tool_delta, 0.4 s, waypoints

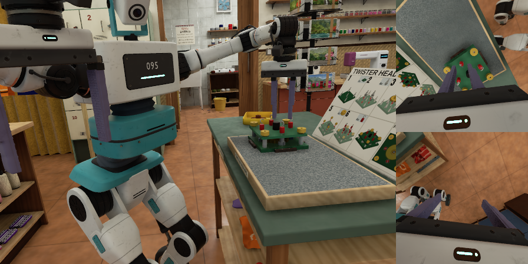R -208 115 361, 0 100 0, -57 0 -82, 128. L 258 186 793, 0 100 0, -92 0 38, 35. Base. Camera 333, -2 28 96, 100 6 0

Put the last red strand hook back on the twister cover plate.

R499500500 L464535423500500500568 B500500500
